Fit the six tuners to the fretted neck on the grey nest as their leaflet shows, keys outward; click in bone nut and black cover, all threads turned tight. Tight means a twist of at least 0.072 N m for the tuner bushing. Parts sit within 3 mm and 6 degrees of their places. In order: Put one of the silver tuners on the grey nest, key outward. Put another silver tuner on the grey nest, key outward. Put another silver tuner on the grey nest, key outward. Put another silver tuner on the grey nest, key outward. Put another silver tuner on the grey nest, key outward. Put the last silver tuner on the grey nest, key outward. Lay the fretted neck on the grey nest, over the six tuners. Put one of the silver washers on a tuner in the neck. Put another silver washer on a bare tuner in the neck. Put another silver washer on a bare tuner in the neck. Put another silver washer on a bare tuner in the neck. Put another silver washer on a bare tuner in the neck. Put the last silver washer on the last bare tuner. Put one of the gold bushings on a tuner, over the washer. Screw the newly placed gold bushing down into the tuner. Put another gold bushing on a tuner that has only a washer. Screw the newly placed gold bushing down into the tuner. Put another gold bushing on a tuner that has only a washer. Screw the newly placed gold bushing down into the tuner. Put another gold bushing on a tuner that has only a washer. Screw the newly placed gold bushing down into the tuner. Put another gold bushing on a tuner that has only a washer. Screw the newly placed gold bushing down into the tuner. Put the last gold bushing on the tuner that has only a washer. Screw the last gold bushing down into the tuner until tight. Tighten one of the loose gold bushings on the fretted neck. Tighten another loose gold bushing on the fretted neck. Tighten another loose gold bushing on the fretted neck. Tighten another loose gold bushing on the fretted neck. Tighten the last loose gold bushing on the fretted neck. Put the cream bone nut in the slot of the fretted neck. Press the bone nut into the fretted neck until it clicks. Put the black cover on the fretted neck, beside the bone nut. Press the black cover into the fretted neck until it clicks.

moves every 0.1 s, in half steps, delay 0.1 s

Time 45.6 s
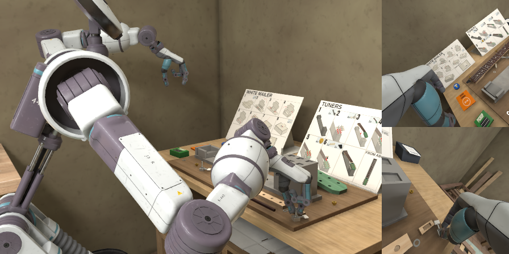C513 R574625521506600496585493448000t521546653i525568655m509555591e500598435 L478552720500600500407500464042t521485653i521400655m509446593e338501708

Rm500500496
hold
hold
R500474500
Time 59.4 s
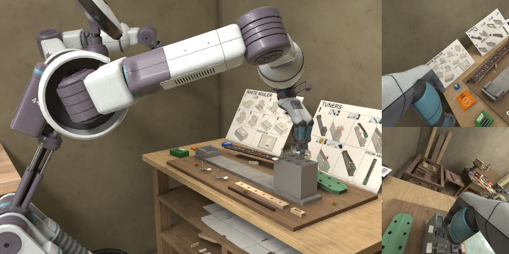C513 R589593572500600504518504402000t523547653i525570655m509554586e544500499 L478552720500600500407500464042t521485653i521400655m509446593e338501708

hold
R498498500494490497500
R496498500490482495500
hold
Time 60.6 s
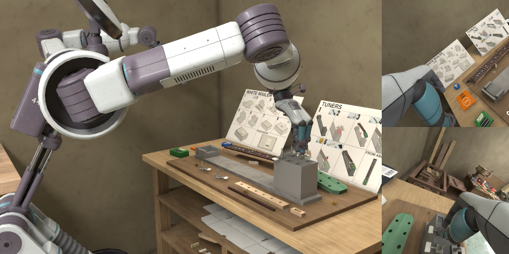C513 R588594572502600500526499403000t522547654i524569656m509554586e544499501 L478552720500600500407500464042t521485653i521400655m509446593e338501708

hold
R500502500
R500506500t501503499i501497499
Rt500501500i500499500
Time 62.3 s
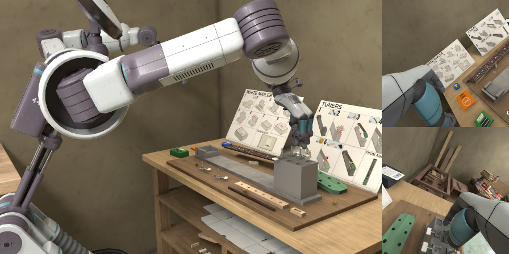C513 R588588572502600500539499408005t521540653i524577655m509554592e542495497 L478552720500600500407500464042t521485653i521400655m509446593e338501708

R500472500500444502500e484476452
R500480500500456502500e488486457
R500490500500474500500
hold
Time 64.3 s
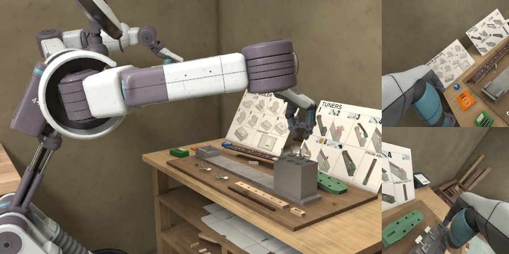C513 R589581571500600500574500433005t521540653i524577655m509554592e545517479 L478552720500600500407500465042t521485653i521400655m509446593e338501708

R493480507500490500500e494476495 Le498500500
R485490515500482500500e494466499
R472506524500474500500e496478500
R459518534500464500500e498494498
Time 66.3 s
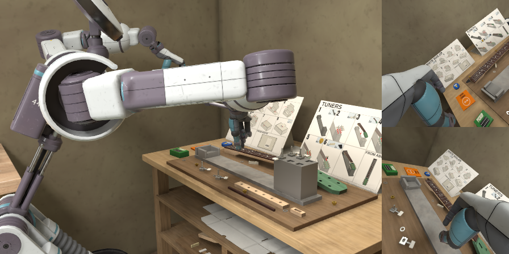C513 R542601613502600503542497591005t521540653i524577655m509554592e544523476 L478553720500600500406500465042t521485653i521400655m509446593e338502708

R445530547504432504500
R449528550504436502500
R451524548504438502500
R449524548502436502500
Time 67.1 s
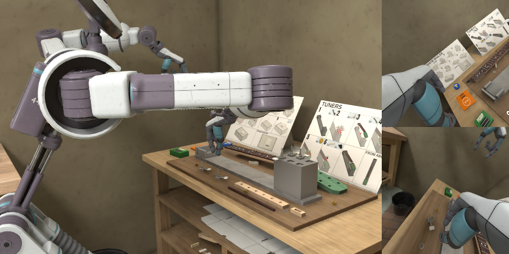C513 R519611634497600506451494587005t521540653i524577655m509554592e549535501 L478552720500600500407500464042t521485653i521400655m509446593e338500708

R458520538502466502500
R472520526500478500500
R483520514500486500500
R493514505
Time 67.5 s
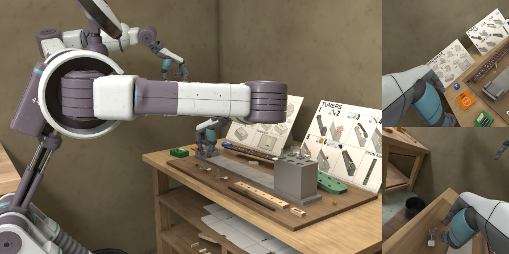C513 R510616642495600505431493572005t521540653i524577655m509554592e548544514 L478552720500600500407500464042t521485653i521400655m509446593e338501708

hold
R502500500500500500500
hold
R500500500
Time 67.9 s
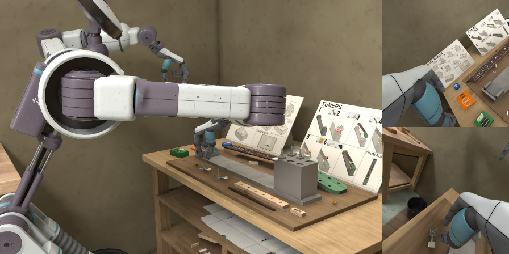C513 R509618643495600505429492570005t521540653i524577655m509554592e548546516 L478552720500600500407500465042t521485653i521400655m509446593e338501708

R495508491
R488516483e501500488
R488520483e501502490
R491518491e501504494
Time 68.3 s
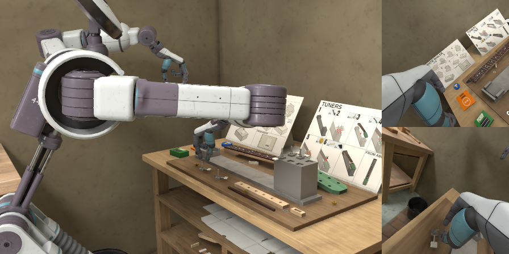C513 R508620641495600505429492570005t521540653i524577655m509554592e548546514 L478552720500600500407500464042t521485653i521400655m509446593e338501708

R494518497
R498518500
R500512500
hold
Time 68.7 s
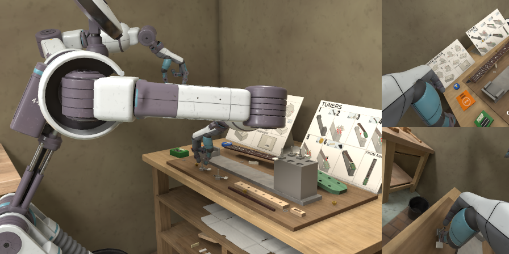C513 R507624640495600505429493570005t521540653i524577655m509554592e548548514 L478552720500600500407500464042t521485653i521400655m509446593e338501708

R500500500
Rt500504500i500496500
hold
Rt500504500i500496500
Rt500504500i501495500
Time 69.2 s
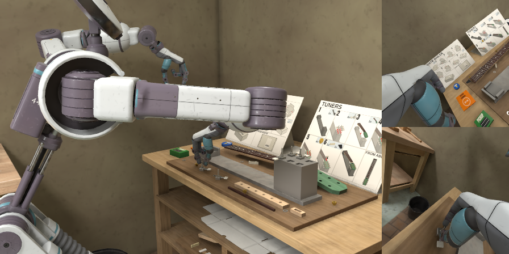C513 R507624640495600505429493570001t521542653i524574655m509554592e548548514 L478552720500600500407500464042t521485653i521400655m509446593e338501708

hold
Rt500504500i501495500
Rt500501500i500498500
Rt500502499i500497499m500500499
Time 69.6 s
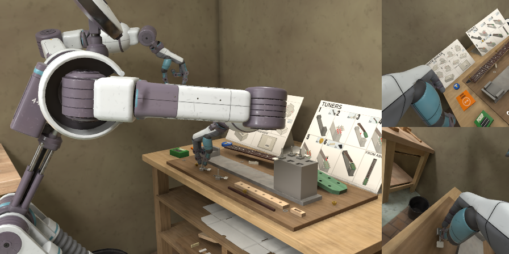C513 R507624640495600505429493570000t521546653i525570655m509554592e548548514 L478552720500600500407500464042t521485653i521400655m509446593e338501708

Rm500500497
Rt501504499i501496499m500500496
Rm500500496
Rt500504499m500500497
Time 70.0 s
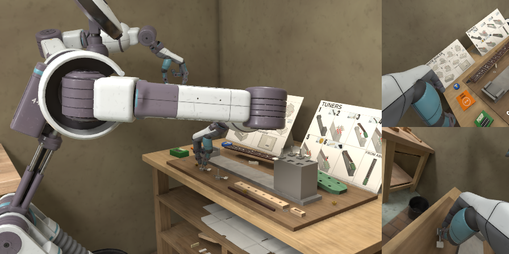C513 R507624640495600505429493570000t521546653i525569655m509554589e548548514 L478552720500600500407500464042t521485653i521400655m509446593e338501708

Rm500500498
hold
hold
R507484493500504500500
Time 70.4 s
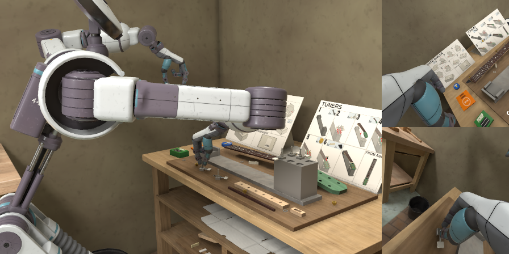C513 R507624640495600505429493570000t521546653i525569655m509554586e548548514 L478552720500600500407500464042t521485653i521400655m509446593e338501708

R518464482500510500500
R537452463500520500500e505458442
R553450443500528500500e502452414
R564450432500540500500e497442397
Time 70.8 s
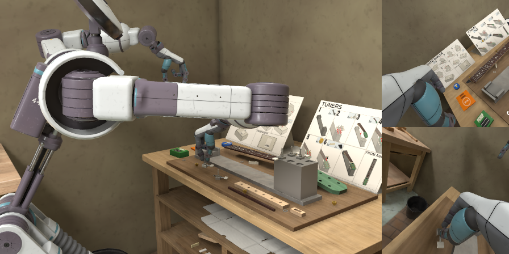C513 R511618636495600505434493575000t521546653i525569655m509554586e549543507 L478552721500600500407500464042t521485653i521400655m509446593e338501708

R569450428500552500500e492432395
R569450430500558500500e485426396
R567448430500560500500
R567448430498562500500
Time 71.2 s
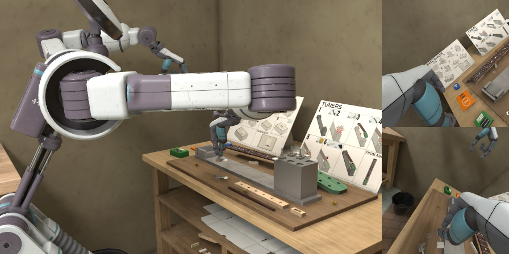C513 R525608621497600507465493593000t521546653i525569655m509554586e547529485 L478552720500600500406500465042t521485653i521400655m509446593e338501708

R567448430498562500500
R566450432500562500500
R568450432500564498500e467466425
R568450432498564498500e468474431
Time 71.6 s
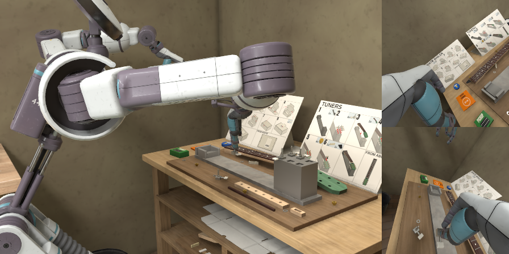C513 R539596606500600508510492599000t521546653i525569655m509554586e540518466 L478552720500600500407500465042t521485653i521400655m509446593e338501708

R568448432498562500500e469478441
R567452430498562500500
R568448432496564498500t501503500m500500499
R568450432496564498500
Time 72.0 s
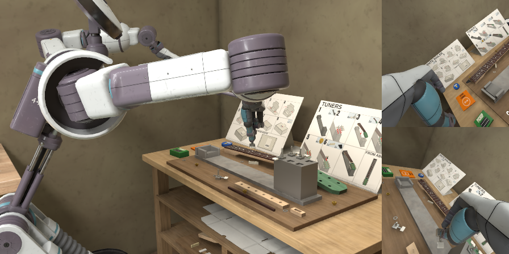C513 R554586591503600507553493584000t521546653i525569655m509554586e533514452 L478552720500600500407500465042t521485653i521400655m509446593e338501708

R568450432498562500500e482480478
R569452430498560500500e483474484
R571458430496558498500e487476487
R562488437496552498500e496490500
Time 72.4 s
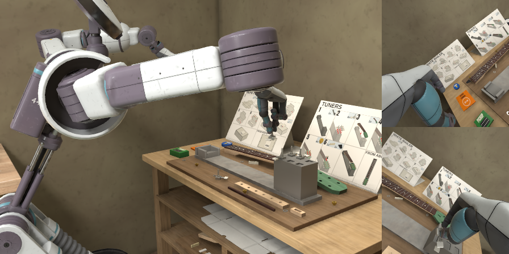C513 R568575576505600505585493552000t521546654i525569655m509554585e529510445 L478552720500600500407500465042t521485653i521400655m509446593e338501708

R553524449496542500500
R533562469496530500500
R515586487496518500500
R502582498496508500500e516526518
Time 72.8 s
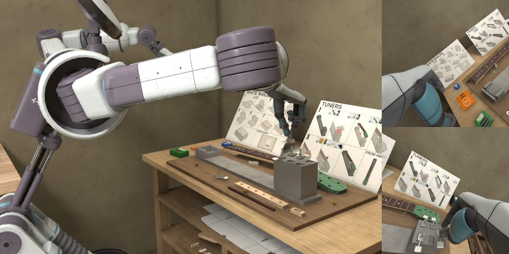C513 R579578565506600503597493523000t521546654i525569655m509554585e529512444 L478552720500600500407500465042t521485653i521400655m509446593e338501708

R498560502e511514513
R496532502
R498514500500500500500
hold
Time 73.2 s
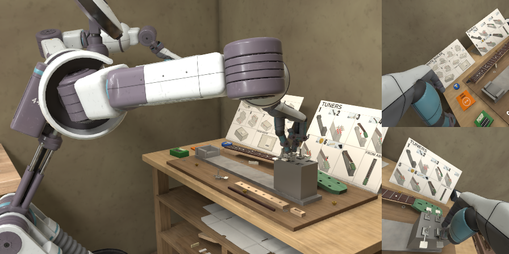C513 R579591565506600501598494520000t521546654i525569655m509554585e531516447 L478553720500600500407500465042t521485653i521400655m509446593e338501708

hold
R500502502498504500500
R500502502498506502500
R500504502t502504499
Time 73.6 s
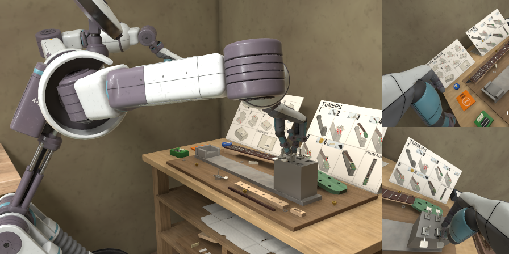C513 R579592565506600501598494519000t521546654i525569655m509554585e531516447 L478552720500600500407500465042t521485653i521400655m509446593e338501708

R500504502t500504499i500496499
R500506500
R500506500
R500504500500502500500
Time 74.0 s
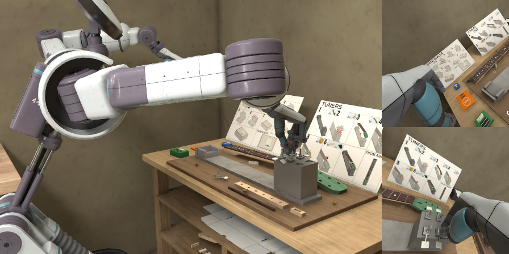C513 R579592565506600500598495517000t522549653i525565654m509554585e532516448 L478552720500600500407500464042t521485653i521400655m509446593e338501708

hold
hold
hold
R500504500
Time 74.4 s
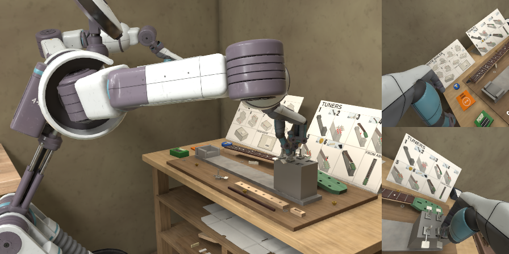C513 R580593565506600500599495516000t522550653i525565654m509554585e532517448 L478552720500600500407500464042t521485653i521400655m509446593e338501708

R500506500
hold
hold
hold
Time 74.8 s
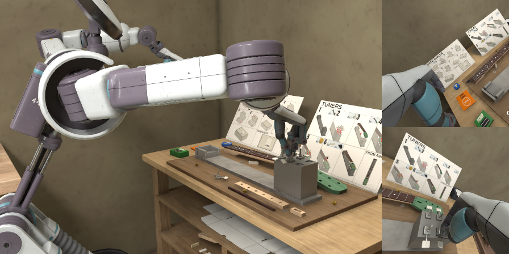C513 R580594565506600500599495516000t522550653i525565654m509554585e532517449 L478552720500600500407500464042t521485653i521400655m509446593e338501708

R500492500
R500486500
R500488500
hold
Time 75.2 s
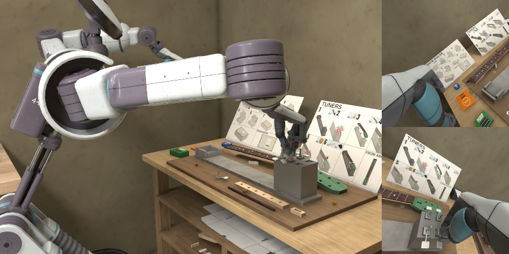C513 R580592565506600500599494516000t522550653i525565654m509554585e532516448 L478552720500600500407500464042t521485653i521400655m509446593e338501708

hold
hold
Rm500500501
Rt500496500i499504500m500500503
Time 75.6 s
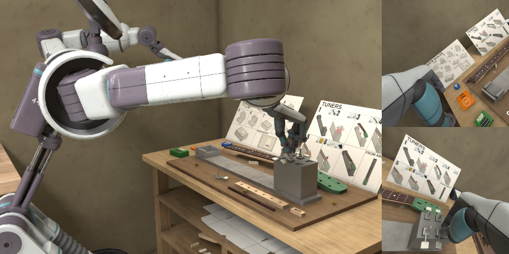C513 R579592565506600500599495516000t522550653i525565654m509554585e532516448 L478552720500600500407500464042t521485653i521400655m509446593e338501708

Rt500492500i499510500m500500506
Rt500491501i499511501m500500506
hold
Rt500497500
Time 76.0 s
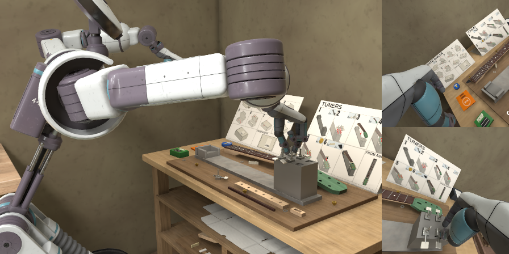C513 R579592565506600500599495516000t521543653i524573655m509554591e532516448 L478552720500600500407500464042t521485653i521400655m509446593e338501708

hold
hold
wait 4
R500494500
R500482500
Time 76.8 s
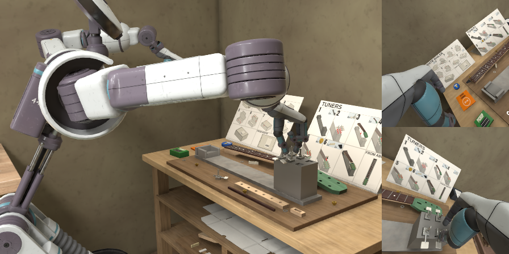C513 R579592565506600500599495516005t521540653i524576655m509554593e532516448 L478552720500600500407500464042t521485653i521400655m509446593e338501708

R500472498502496498500
R500468496506488499500e482494472
R503472490514478499500e469504449
R508482483520468498500e454516428
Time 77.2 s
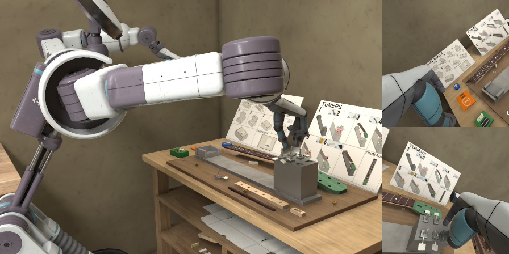C513 R580586565506600503597493522005t521540653i524576655m509554593e530515445 L478552721500600500407500465042t521485653i521400655m509446593e338501708

R511496473526462498500
R515508467528460501500
R517514465528458503500
R515520469528458505500
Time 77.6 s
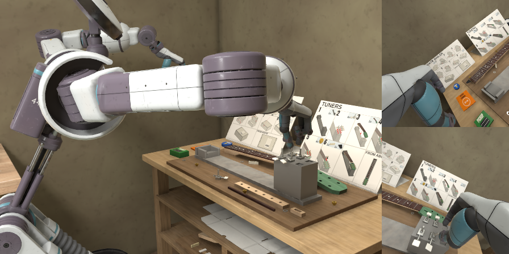C513 R582585560504598522588486546005t521540653i524576655m509554593e520521430 L478552720500600500407500465042t521485653i521400655m509446593e338501708

R512518479526464504500
R509516493522474504500
R504514498514484503500e496504496
R502508500
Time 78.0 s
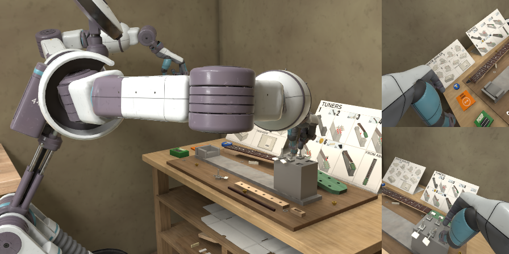C513 R583589557495593536575480563005t521540653i524576655m509554593e513526422 L478552720500600500407500464042t521485653i521400655m509446593e338501708

hold
hold
hold
R491504513496500498500
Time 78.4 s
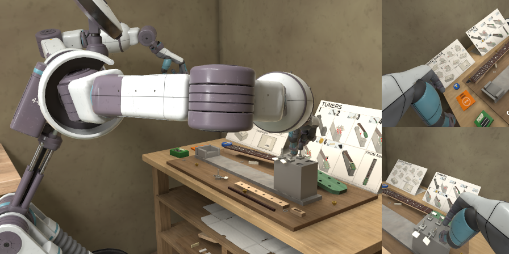C513 R584589557494592538574479564005t521540653i524576655m509554593e513526422 L478552720500600500407500465042t521485653i521400655m509446593e338501708

R482508524492500497500
R484512527492500497500
R490514517
R495516512
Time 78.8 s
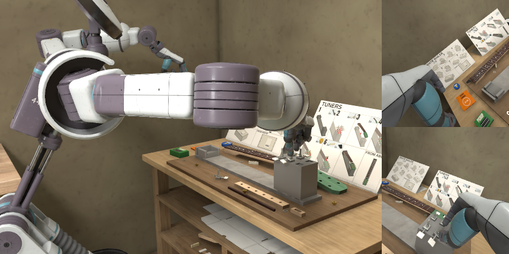C513 R581591562495594534574481564005t521540653i524576655m509554593e515525424 L478552720500600500407500464042t521485653i521400655m509446593e338501708

R497516506
R500512502
R500504500
hold
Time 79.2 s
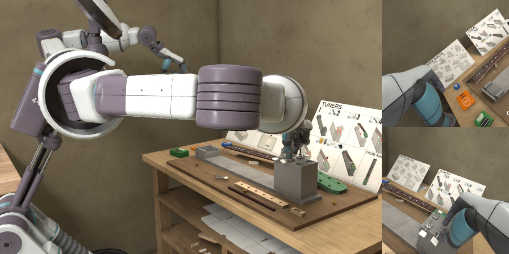C513 R580594563495594533574481565005t521540653i524576655m509554593e517526426 L478552720500600500407500465042t521485653i521400655m509446593e338501708

Rt500502500i500497500
Rt500505500i500494500
R500500500i500494500
Rt500504500i501493500
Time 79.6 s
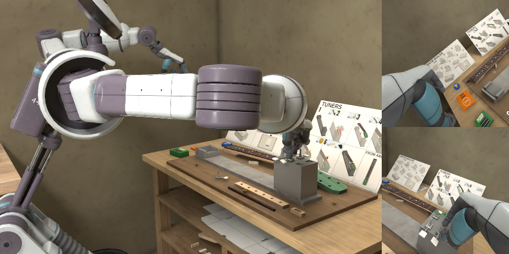C513 R580594563495594534574481565000t521543653i524572655m509554593e517526426 L478552720500600500407500464042t521485653i521400655m509446593e338501708

Rt500504500i501493500
Rt500504500
Rt500502499i501495498
Rt501503498i501496498m500500497
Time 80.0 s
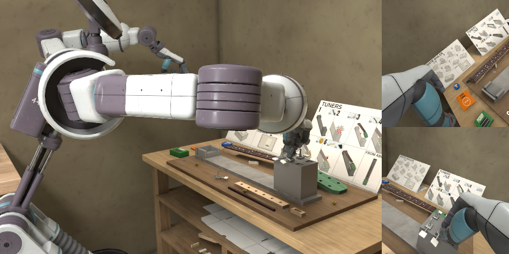C513 R580593563495594534574481564000t521545654i525567656m509554593e517526426 L478552720500600500407500464042t521485653i521400655m509446593e338501708

Rm500500496
Rt501505499i500499499m500500496
Rm500500497
hold
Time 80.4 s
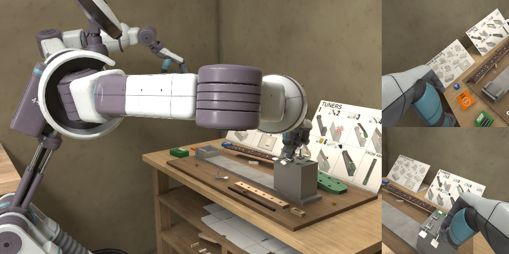C513 R580593563495594534574481564000t521542654i525564655m509554588e517526426 L478552720500600500407500464042t521485653i521400655m509446593e338501708

Rm500500498
R500498500498500500500
R500480502490500497500
R499462506480502494500
R499464512472502493500e523462532
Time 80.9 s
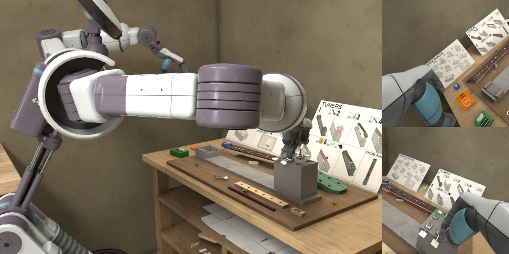C513 R580592563496595531574482565000t521542654i525564655m509554586e517525426 L478552720500600500407500465042t521485653i521400655m509446593e338501708

R498484518469502491500e534456549
R498508520469504491500e536466549
R499522516474504494500
R499520508484502497500
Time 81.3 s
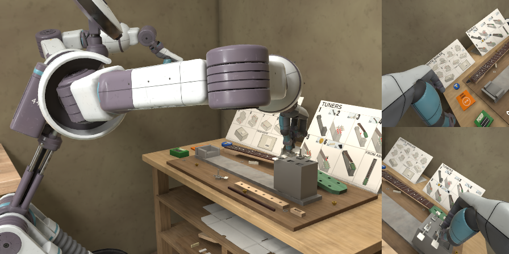C513 R580589565502599511575491566000t521542654i525564655m509554586e523518434 L477552720500600500407500464042t521485653i521400655m509446593e338501708

hold
hold
hold
hold
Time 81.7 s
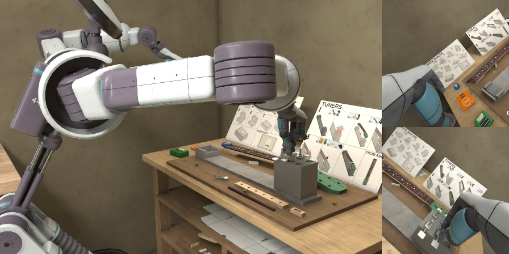C513 R580591565503600504575495566000t521542654i525564655m509554586e525517438 L478552720500600500407500465042t521485653i521400655m509446593e338500708

hold
R502502502
R500502502
hold
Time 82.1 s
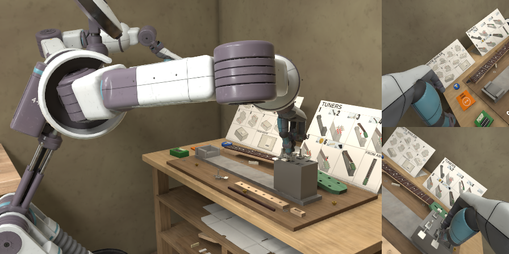C513 R580591566503600504575495566000t521542654i525564655m509554586e525517438 L478552720500600500407500464042t521485653i521400655m509446593e338500708

hold
hold
R498500500500504500500
R498502500500508502500
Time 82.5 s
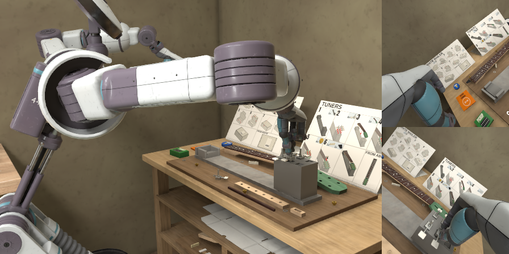C513 R580591566503600504575495566000t521542654i525564655m509554586e526517438 L478552720500600500407500464042t521485653i521400655m509446593e338500708

hold
R500504502
R500506500
R500506500
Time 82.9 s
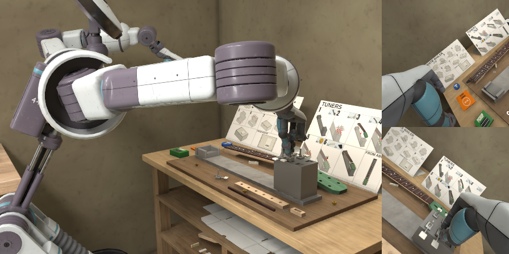C513 R580592566503600504577496563000t521542654i525564655m509554586e526517438 L478552720500600500407500464042t521485653i521400655m509446593e338500708

R500504500
hold
hold
hold
R498502500
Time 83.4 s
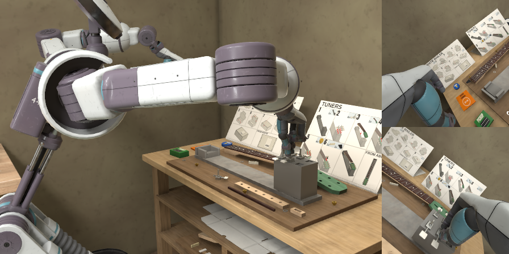C513 R580593566503600504577495563000t521542654i525564655m509554586e526517438 L478552720500600500407500464042t521485653i521400655m509446593e338500708

Rt501505499
R500502500500502500500t500502499
Rt500499500i500501500
hold
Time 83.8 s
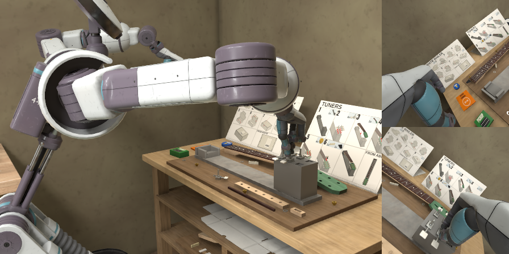C513 R580593566503600504578495563000t521541654i525563655m509554586e526518438 L478552720500600500407500464042t521485653i521400655m509446593e338500708

R500500500500498500500i499503501
Rt500500499i499504501
R500500500500502500500t500498500i499506502
R500500500500502500500t501495499i499512501m500500502
